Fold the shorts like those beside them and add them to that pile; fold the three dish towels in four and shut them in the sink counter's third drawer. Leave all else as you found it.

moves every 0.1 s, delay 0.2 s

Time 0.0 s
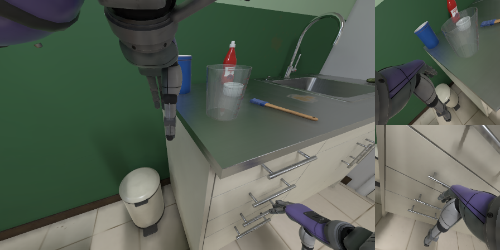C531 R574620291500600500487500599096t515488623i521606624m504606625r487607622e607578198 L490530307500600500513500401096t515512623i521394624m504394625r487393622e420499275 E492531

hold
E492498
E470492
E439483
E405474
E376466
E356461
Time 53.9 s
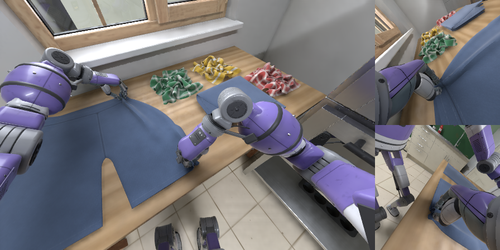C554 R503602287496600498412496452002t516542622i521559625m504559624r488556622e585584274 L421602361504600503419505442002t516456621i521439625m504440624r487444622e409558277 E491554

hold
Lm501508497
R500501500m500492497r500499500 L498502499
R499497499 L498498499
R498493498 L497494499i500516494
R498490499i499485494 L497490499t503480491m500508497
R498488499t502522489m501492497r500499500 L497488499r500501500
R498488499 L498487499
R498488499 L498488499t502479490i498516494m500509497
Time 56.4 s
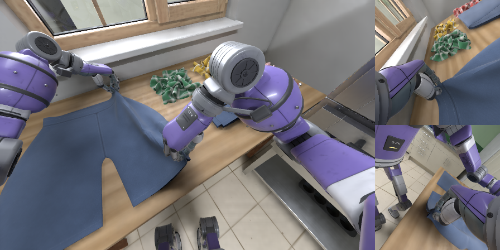C554 R495575283500600500414500449002t516542622i520559625m504558625r488555622e572573293 L418588359500600500440500420001t515457622i521440625m504440625r487446622e401558270 E491554

R480470487 L491486495
R477471486500500500500 L490486494i499517493r500501500
R477474486 L490488494
R485485491 L493493496
hold
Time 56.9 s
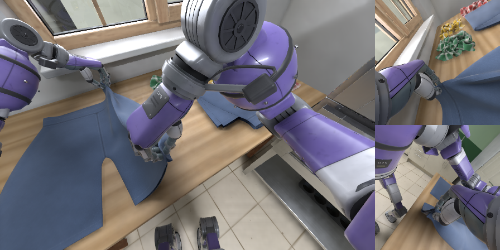C554 R483559275500600500414500449002t516542622i520559625m504558625r488555622e556561303 L413581355500600500444500417001t515457622i521440625m504440626r487446622e397555267 E491554

hold
hold
hold
hold
hold
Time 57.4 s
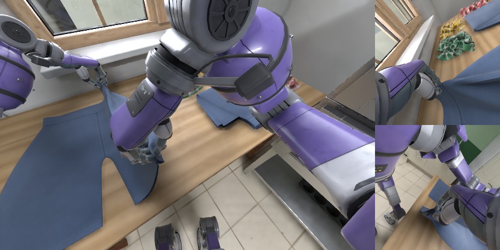C554 R483559275500600500414500449002t516542622i520559625m504558625r488555622e554561304 L412581355500600500444500417001t515457622i521440625m504440626r487447622e396554267 E491554

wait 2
L500500501
R501499501 L501500501 B499501500
R503499502 L502500502 B499503500
R503500502 L503500502 B498504500
R504500503 L503500503 B498505499
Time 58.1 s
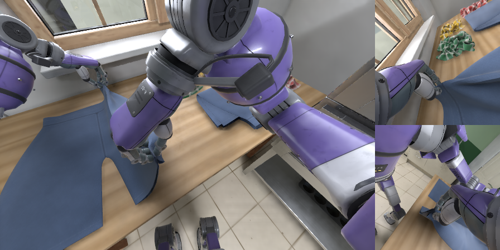C554 R483558275500600500414500449002t516542622i520559625m504558625r488555622e554560304 L413581355500600500444500417001t515457622i521440625m504440626r487447622e396554267 E491554

R505500503 L504500503 B497505499
R506500504 L506499504 B497506499
R507500504 L507500504 B496507500
R507500505 L507500504 B496509499
R508500506500499499500 L507500505 B496510499
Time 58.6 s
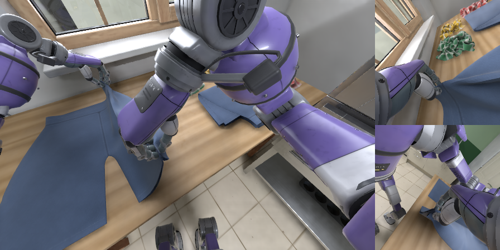C554 R486559277500600500414500449002t516542622i520559625m504558625r488555622e557561303 L415580357500600500444500417001t515457622i521440625m504440626r487447622e398554269 E491554

R509500506 L508499506 B496510499
R510500507 L509500506 B495511499
R511500507 L510500506500499500500 B494512499
R510499507 L510500507 B494512499
R511499507 L510500507 B494513499
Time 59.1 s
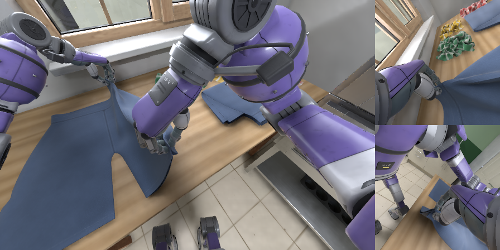C554 R491559280500600500414500448002t516542622i520559625m504558625r488555622e562561302 L420581360500600500444500417001t515457622i521440625m504440626r487447622e400554271 E491554

R513500508 L512500508 B493514498
R512500508 L511500508 B493514498
R513500508500499500500 L512499508 B493514499
R514500510 L512500509 B493515499
R514500511 L514500510 B493516498
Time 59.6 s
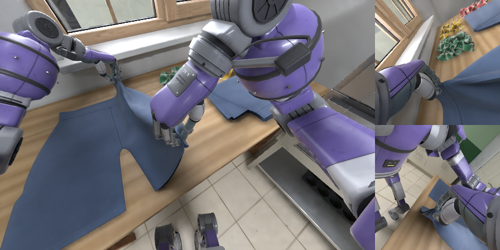C554 R497559285500600500414500448002t516542622i520559625m504558625r488555622e568561300 L425581364500600500444500417001t515457622i521440625m504440626r487447622e405554276 E491554

R513500509 L512499508500499500500 B493515498
R513500509 L513499508 B492515499
R515500510 L514500509 B492516499
R514499509 L513500509 B492516498
R513500510 L512500509 B492516498
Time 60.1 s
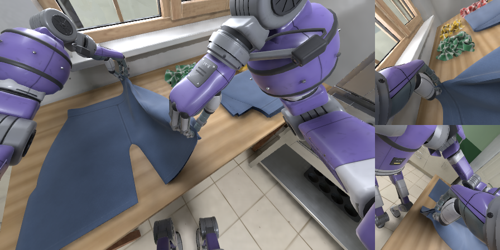C554 R504559290500600500415500448002t516542622i520559625m504558625r488555622e575561297 L432580369500600500445500417001t515457622i521440625m504440626r487447622e410552280 E491554

R513500510 L513500509 B493516498
R514500509500499500500 L513500509 B493516499
R513500509 L512500509501499500500 B493515499
R513500509 L512500509 B493515499
R513499509 L512499508 B493514498
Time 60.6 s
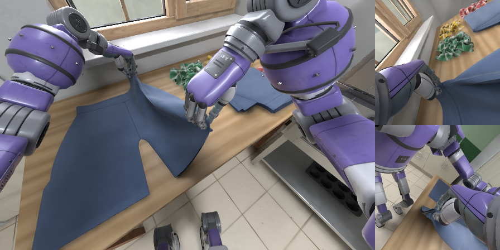C554 R511559295500600499415499447002t516542622i520559625m504558625r488555622e580561295 L439581373500600500445500416001t515457622i521440625m504440626r487447622e416551284 E491554

R513500509 L512500508 B493514498
R512500508 L511500508 B493513499
R511500507 L510500507 B494513499
R510500507 L509500507500499500500 B494512499
R510500507 L509500507 B495511499
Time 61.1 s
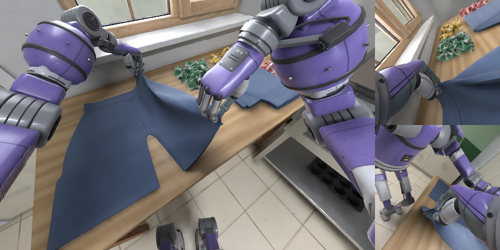C554 R518559300500600500415499447002t516542622i520559625m504558625r488555622e585560293 L445580378500600500445500416001t515457622i521440625m504440626r487447622e422548288 E491554

R510500507 L509499506 B495511499
R509500506501499500500 L509499506 B495510499
R507499506 L507500506 B495509499
R507499505 L506500504 B496508499
R507500505 L507500504 B497507499
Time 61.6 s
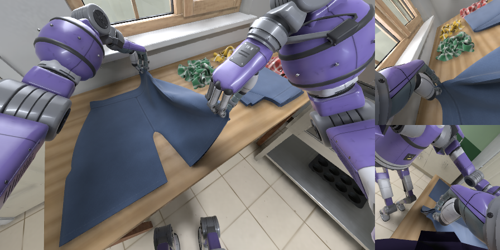C554 R523559303500600500416500446002t516542622i520559625m504558625r488555622e587560292 L450581381500600500446500416001t515457622i521440625m504440626r487447622e427546290 E491554

R505500504 L505500504 B497506499
R504500503 L504500503 B498505500
R504500502 L503500502 B498504500
R503500502 L502500502 B498503500
B499502499
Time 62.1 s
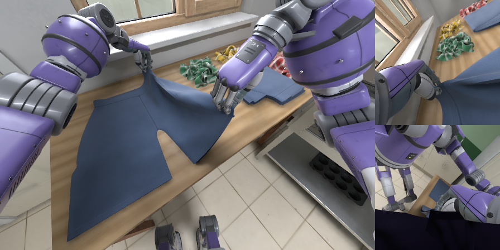C554 R526559305500600500416500446002t516542622i520559625m504558625r488555622e589559291 L453580383500600500446500416001t515457622i521440625m504440626r487447622e430545292 E491554

R501499500
L500500501
hold
hold
hold
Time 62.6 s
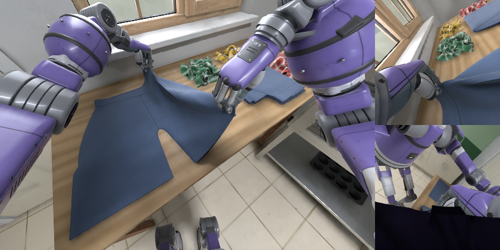C554 R526559306500600500416500446002t516542622i520559625m504558625r488555622e589559291 L453581383500600500446500416001t515457622i521440625m504440626r487447622e431544292 E491554

R500500500
hold
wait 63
R486489492e500485507 L493496497
R471478483e499470514 L486491493
R464476479e495465517 L481490491
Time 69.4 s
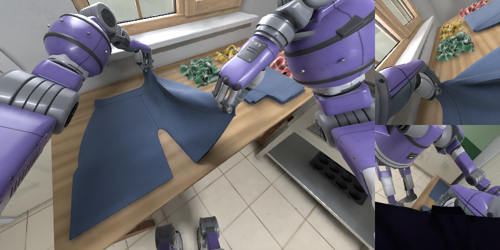C554 R526558305500600500416500446002t516542622i520559625m504558625r488555622e589557292 L453580383500600500446500416001t515457622i521440625m504440626r487447622e430544292 E492554

R464481478e486475517 L483492490
R464485477 L484494491
R464488476 L484495491
R461491475 L482496490
R461494476 L482497489
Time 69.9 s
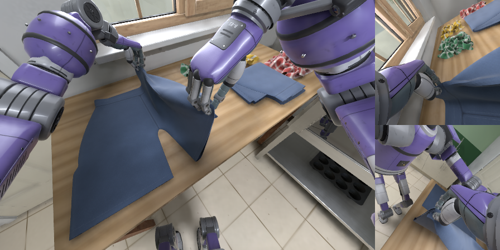C554 R507548294500600501416501446002t516542622i520559625m504558625r488555622e580545302 L444576379500600500446500416001t515457622i521440625m504440626r487447622e421546288 E491554

R461497476 L482499490
R462500475 L483500490
R461505475 L483502490
R461509476 L482503490
R462513476 L482504490
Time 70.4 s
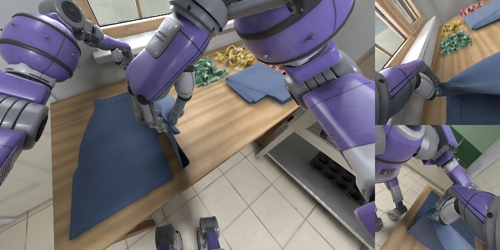C554 R487546281500600501416501446002t516542622i520559625m504558625r488555622e561542308 L435575373500600500446500416001t515457622i521440625m504440626r487447622e414549283 E491554

R464515477 L484505490
R465519478499500501500 L485507491499501501500
R465523478499500502500 L485508491498503501500
R468526480499500503500 L486509492498505501500
R469529481498500503500 L486510493498506502500
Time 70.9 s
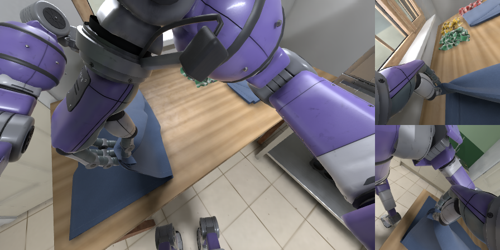C554 R468555269500600500416500446002t516542622i520559625m504558625r488555622e543545309 L426578368499600500445499416001t515457622i521441625m504440626r487447622e408551279 E491554

R472531482498501503500 L487511493498507502500
R473533483498500503500 L488512493498507502500
R476534485498500503500 L490513494498507502500t503477489
R478536486499500503500e491521490 L491514495497507502500
R481537488499500503500 L492514496497507502500
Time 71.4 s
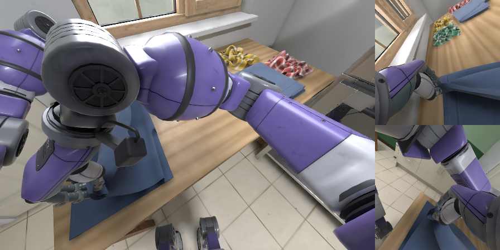C554 R452570260496600497416495446002t516542622i520559625m504558625r488555622e533556305 L419584364496600496436495424001t515457622i521441625m504440626r487447622e407552278 E491554

R483536490498500503500t503523489 L493514497498507502500
R486536491498500503500 L494516497498508502500
R489535493498500503500 L495517498498508502500
R493531496498500503500i500484494r500499499 L496516499498507503500
R495527497499500503500 L498516499498506503500
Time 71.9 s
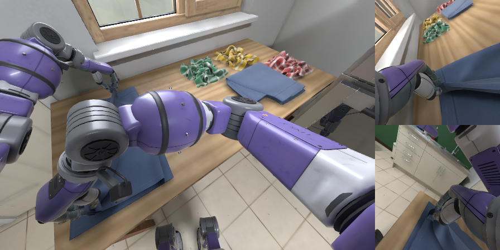C554 R442591254491599494416489447001t516543622i520559625m504558625r488555622e531567299 L415593361492599493425489435001t516457622i521440625m504441626r487447622e409551280 E491554

R498516498 L499509500499504501500
R500507500500500501500
Rm500492497 L500500500
R500500500
hold
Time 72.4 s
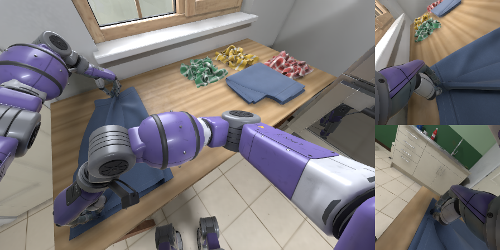C554 R441598253488599493417486447001t517543622i522559625m504558625r488554621e533572296 L414597361489599491421486440001t516457622i521440625m504441626r487447622e412550282 E491554

hold
hold
R504502499 L500502500
R507504498 L500504501
R506503498
L500501500
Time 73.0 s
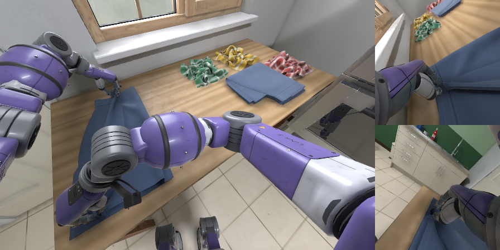C554 R442599253488599493417486447001t516543622i522559625m503558625r488554621e534573296 L414598361489599491421486440001t516457622i521440625m504441626r487447622e412550282 E491554

hold
hold
R500502500 L500502500
R500503500 L500503500
hold
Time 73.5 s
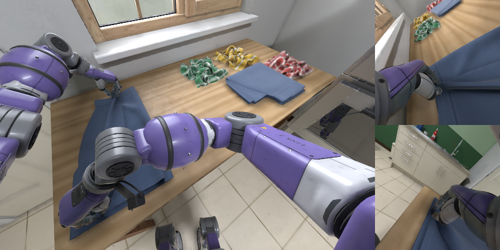C554 R443599252488599493417486447001t517543622i522560625m503558625r488554621e534573296 L414599361489599491421486440001t516457622i521440625m504441626r487447622e412551282 E491554

hold
R499502500 L499502500
R498502499t501515494i498487496m501494498r500501500 L498501499t502485493i499513495m501507496r500498500
R498502498t499502499i499495498m501499499r500505501 L497501498t500499499i499505498m501502498r500495500
R497501498t499492502i499500500m501502500r500507500 L496501498t499509502i500499500m500499500r500493500
R497501498t499487502i500505500m500507501r500509500 L497501498t499513502i500495500m500495500r500492500
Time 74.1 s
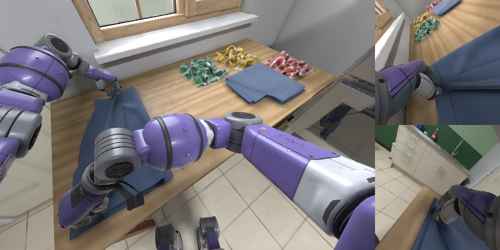C554 R442599252488599493417486447002t516542622i521559625m504558625r488555621e534573296 L413599361489599491421486440002t516458622i521441625m504440625r487445622e412551282 E491554

R497501498t499489502i500503500m500505501r500504500 L497500498i500496501m500497500r500495500
R497500499t499489501i500507500m500507500r500507500 L497500498t500512501i500493501m500494500r500493500
R497499499t500497500i500502500m500501500r500502500 L497499498t500503500i500497500m500498500r500497500
R497499499t500494500i500506500m500506500r500507500 Lt500505500i500492500m500494500r500493500
R497499498i500505500 L497500498i500493500
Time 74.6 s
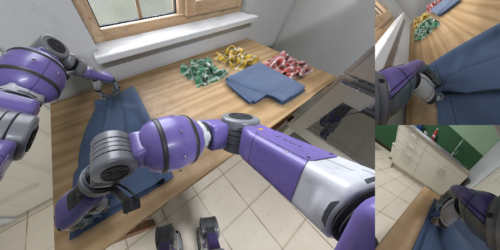C554 R441600251488599493417486447023t515528625i521565625m504565625r488566621e532573295 L412599360489599491421486440024t515474625i521435626m504435625r487434622e410551281 E491554

R495500497 L495500497i500493500
R493500495 L493500496
R492500494e491496501 L492500495
R492500495e492492503 L492501495
R492500496e492491503 L492501495i500501500
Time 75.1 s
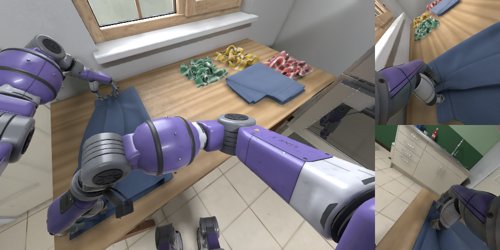C554 R438599249488599493417486447032t515524625i521570625m504570625r488570622e529572295 L409598358489599492421486440033t514476624i521426625m504430625r487429622e408552279 E491554

R492500495e492493502 L492500495i500502500
R493501495e492496501 L492500495i500503500
R493500495 L493500495
Li500503499
hold
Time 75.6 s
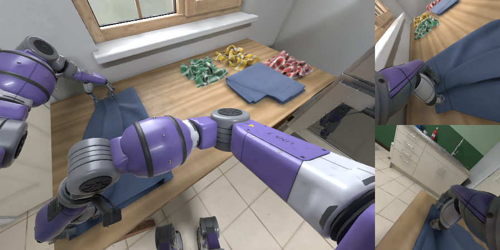C554 R434599246488599493417486447032t515523625i521570625m504570625r488570622e524569296 L405598355489599492421486440032t514476624i521428625m504430625r487429622e406552277 E491554

Rt500501500 Li500502500
hold
R499500500t500501499 L499500500
R498501499 L497501499
R496502498 L496503497
R494502496 L493503495
R492501495 L492501495
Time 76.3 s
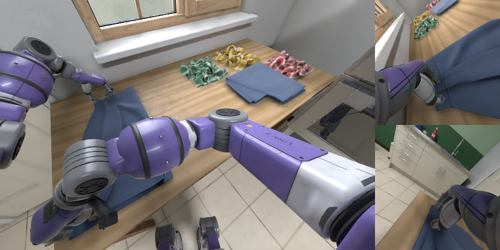C554 R433599246488599493417486447031t515524624i521570625m504570625r488570622e523569295 L404598355489599491421486440031t514476624i521431625m504430625r487429622e405552276 E491554

R492500494 L491501495
R492500495t500501501 L491501495
R491500495 L491501494
R491501495 L491501494500500501500
R491501494 L491501494
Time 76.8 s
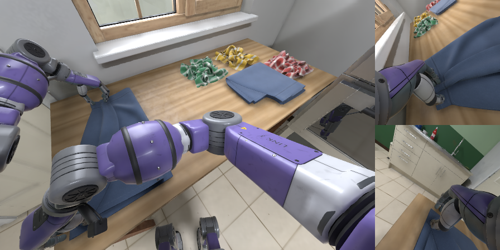C554 R429600244488599493416486447032t515523624i521570625m504570625r488570622e518569293 L400599352489599492421486440031t514476624i521430625m504430625r487429622e403553274 E491554

R492501494t501501500 L491502494
R492500494 L492502495
R492500495 L492501495
Rt500501499 Lm499500500
R498500499 L497501499
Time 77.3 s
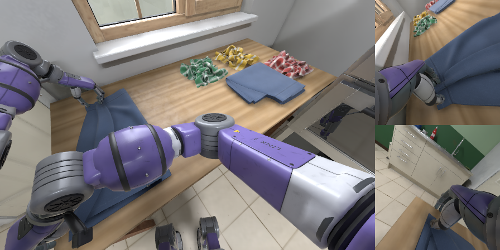C554 R425600240488599493417486447031t515524625i521570625m504570625r488570622e514569291 L396599349489599492421486440031t514476624i521430625m504430625r487429622e400553272 E491554

hold
Rt500499500
R499499501t500498500i500501500m500501500r500501500 L499500500t501501500i500499500m500499500r500499500
R498493500 L498495499i500498500
R497487499t500497500i500502500m500503500r500502500 L497488498t500502500i500497500m501497500r500498500
R497483498m500502500r500502500 L496484498t500502500
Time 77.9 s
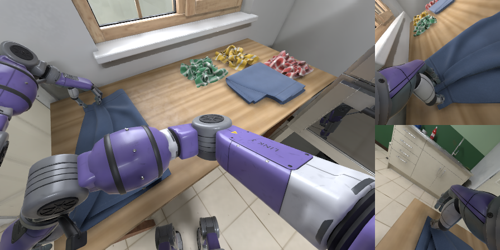C554 R424599240488599493417486447032t515523624i521571625m504570625r488571622e513569291 L394599349489599492421486440032t515477624i521429625m503429625r487429622e400553271 E491554

R499482499t500497500i500503500m500503500r500503500e494487504 L496484497500499499500t500503500i500498500m500498500r500498500
R508478507502500497500i500502500e498469516 L494483491501495499500m500498500r500498500e486497486
R517473517504500494500t500497500i500502500m500502500r500502500e503449527 L491481484502491498500t500503500i500498500m500498500r500497500
R522471521505500492500e507438528 L490482480503489497500i500498500m500498500
R524473522504500492500i500502500m500502500r500502500e512439523 L490481480503488497500t500502500i500498500m500498500r500498500
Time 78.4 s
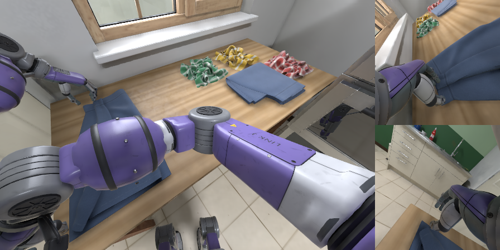C554 R425589242491599495416490446039t515520624i521574625m504574625r487574622e512555297 L392590345489599492425487436039t515480624i521426625m504426625r487426622e394552265 E491554

R530481525503502495500i500501500m500501500r500501500e526460520 L490481480503488497500t500502500i500498500m500498500r500498500
R536492528501503498500t500499500i500501500m500501500r500501500e538485517 L490482480503488497500t500502500i500498500m500498500r500498500
R540497530500503499500 L490482480503488497500t500503500i500497500m500497500r500497500
R539498530499503499500i500501500m500501500r500501500 L490482480502489497500m500498500
R540499530499504499500 L489481479502488497500t500503500i500497500m500497500r500497500
